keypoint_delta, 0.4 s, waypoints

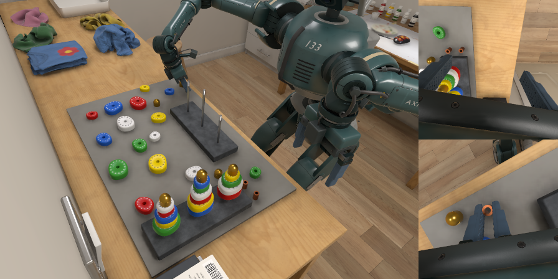R -51 658 989, 39 91 13, 32 0 -95, 14. L 262 462 432, 0 100 0, 37 0 -93, 110. Base. Camera 700, 4 69 72, 100 -6 0

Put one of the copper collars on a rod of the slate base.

R494372430510500476496500502 L500500500 B500500500
